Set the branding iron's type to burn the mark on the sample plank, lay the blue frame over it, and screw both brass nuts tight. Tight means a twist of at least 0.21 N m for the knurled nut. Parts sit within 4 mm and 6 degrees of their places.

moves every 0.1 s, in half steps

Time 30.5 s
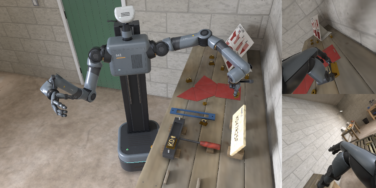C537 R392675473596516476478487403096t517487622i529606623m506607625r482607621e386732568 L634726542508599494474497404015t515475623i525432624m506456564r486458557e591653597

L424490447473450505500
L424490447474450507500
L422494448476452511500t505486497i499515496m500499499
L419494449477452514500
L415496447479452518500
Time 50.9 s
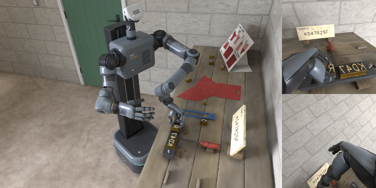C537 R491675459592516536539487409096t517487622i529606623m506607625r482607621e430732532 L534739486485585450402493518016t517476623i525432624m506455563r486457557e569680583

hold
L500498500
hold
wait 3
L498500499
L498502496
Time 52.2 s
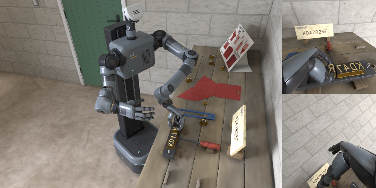C537 R491675459592516537539487409096t517487622i529606623m506607625r482607621e430732532 L533741483486585449402494517016t517476623i525432624m506455563r486457557e566681581

L500508496
L504508498
L503508499499500502500
L498508499
L498508499
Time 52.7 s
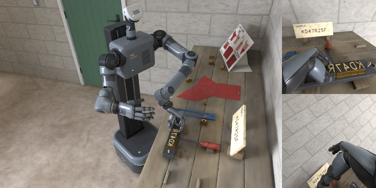C537 R491675459592516536539487409096t517487622i529606623m506607625r482607621e430732532 L533744482485585449402493517016t517476623i525432624m506455563r486457557e565682581

L498506499
L498504499
L500502500
Lt502486497
hold
hold
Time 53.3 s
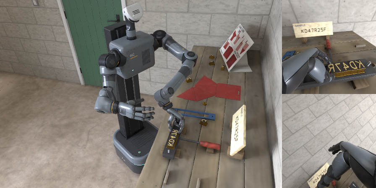C537 R491675459592516537539487409096t517487622i529606623m506607625r482607621e430732532 L533744482485584449402493517016t517476623i525431624m506455563r486457557e565683581

L500498500
hold
L500500500
hold
L500498500
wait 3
L500500500t502489498i499510498
Lt501496499i500504499
Lt500501500i500499500
Lt500501500i500499500
Lt500502500i500498500
Lt500502500i500498500
Lt500506500i500495500m500500502r500501501
Lt500511500i501489500m500501506r500501505
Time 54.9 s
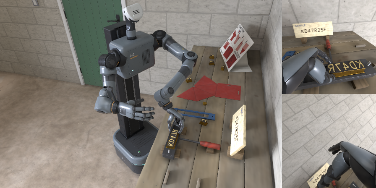C537 R491675459592516536539487409096t517487622i529606623m506607625r482607621e430732532 L533744482485584449402493517022t516480623i526427625m506455564r486457557e565682581

Lt501515500i502485500m500502507r500503506
Lt501513500i501488500m500501507r500502507
Li501493500m500500505r500501505
Lm500499504
hold
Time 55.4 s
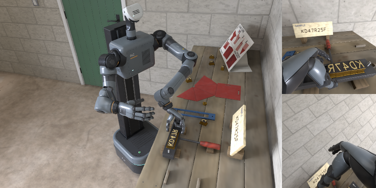C537 R491675459592516536539487409096t517487622i529606623m506607625r482607621e430732532 L533744482485584449402493517045t517496623i527412625m506457573r487460565e565682581

Lr500500501
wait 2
L500496500
L500484500
L502470501501496498500
L510464511505480496500
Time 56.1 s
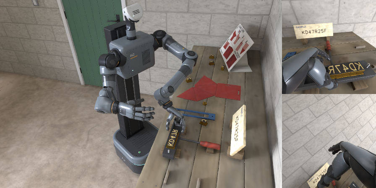C537 R491675459592516537539487409096t517487622i529606623m506607625r482607621e430732532 L533741482486585449401494516046t517496623i527411625m506456575r487460567e565681580

L517462518506464494500
L524468522507452497500e477474476
L530476528506446502500e477468476
L532482535506446506500e486468484
L535484541502444511500e499482497
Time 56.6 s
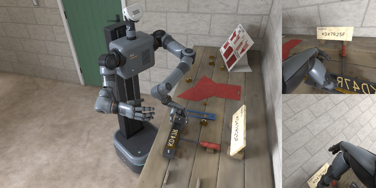C537 R491675459592516536539487409096t517487622i529606623m506607625r482607621e430732531 L540733489508587452404493472046t517496623i527411625m506456575r487460567e561673575

L536488544499446516500e512488507
L535492546495448518500e519488512
L534492547493448522500e530498524
L533492549492448523500e536494530
L532494551489450524500e540486535
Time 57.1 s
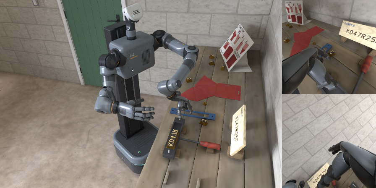C537 R491675459592516537539487409096t517487622i529606623m506607625r482607621e430732531 L549730500514587453428477435046t517496623i527411625m506456575r487460567e567671580

L530496554488450526500e544488542
L527498558488450526500
L527496558488450526500
L528498560490450527500
L524498563491452525500
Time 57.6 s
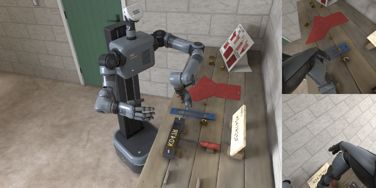C537 R491675459592516537539487409096t517487622i529606623m506607625r482607621e430732532 L556729515517585450473455415046t517496623i527411625m506456575r487460567e579672594

L523500564489450524500
L522500566489450524500
L520500569494450525500
L521500572494450525500
L520502574494450525500
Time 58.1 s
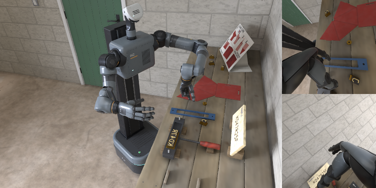C537 R491675459592516537539487409096t517487622i529606623m506607625r482607621e430732532 L563729536522585452530447421046t517496623i527411625m506456575r487460567e589678616

L518502576496450526500
L518502580498450525500
L516502583498450525500
L515502588498452525500
L515504592498452525500
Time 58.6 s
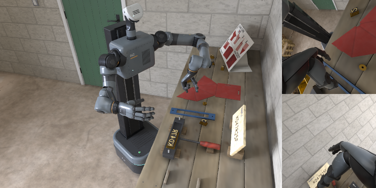C537 R491675459592516537539487409096t517487622i529606623m506607625r482607621e430732532 L568729559523588460574457449046t517496623i527411625m506456575r487460567e591677646

L515506597497452527500
L514508601496452528500
L511508599496458526500
L507508594494462525500
L504510590492464523500e419334539
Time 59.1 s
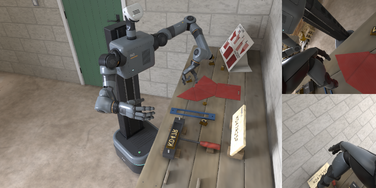C537 R491675459592516537539487409096t517487622i529606623m506607625r482607621e430732532 L571731587518592464597477488046t517496623i527411625m506456575r487460567e577651677

L508512592492466521500e415348510
L513510596488466519500e417390507
L511514602485464519500
L510516604481466519500
L509518605479470515500
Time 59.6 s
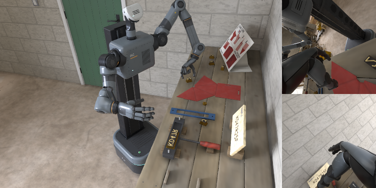C537 R491675459592516537539487409096t517487622i529606623m506607625r482607621e430732532 L573734611514591460598494519046t517496623i527411625m506456575r487460567e556624680

L509522605478474512500
L507528601478478512500
L507530587482484510500
L508528562490490505500
L505522536494496501500
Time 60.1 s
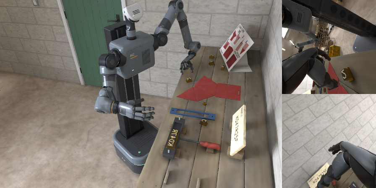C537 R491675459592516537539487409096t517487622i529606623m506607625r482607621e430732532 L575741639514582445591510539046t517496623i527411625m506456575r487460567e555625684

L502514520
L499506509500500500500
hold
hold
hold
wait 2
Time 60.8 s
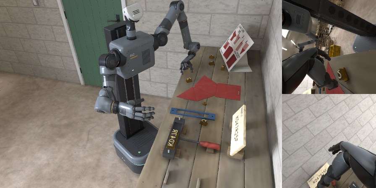C537 R491675459592516536539487409096t517487622i529606623m506607625r482607621e430732532 L575743642514582444591511539046t517496623i527411625m506456575r487460567e556627684

L508514495t500494500i500506500
L514530492502502501500t500489500i499511500
L516538489501504503500t500496500i500504500
L513540487i500501500
L509534486t500498500i500503500
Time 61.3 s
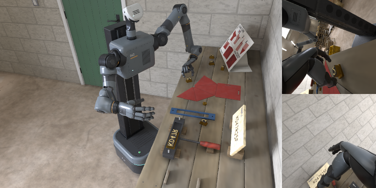C537 R491675459592516537539487409096t517487622i529606623m506607625r482607621e430732532 L578751640512582444592512538037t517490623i527418625m506456575r487460567e562634684

L503526488
L501518491t500496500
L500510496i500503500
Lt500492500i499509499m500500498r500500498
Lt499500500i500501500m500500501r500499500
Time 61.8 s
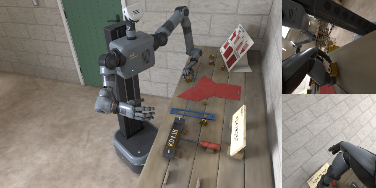C537 R491675459592516536539487409096t517487622i529606623m506607625r482607621e430732532 L579756638512582444592512538028t517485623i526425625m506456574r487460566e565638684

L500500500t499500500i500497500m500500501r500500501
Lt500502500r500500501
Lt500498500i499503500
Lt500492500i499510500
Lt500488500i499511500
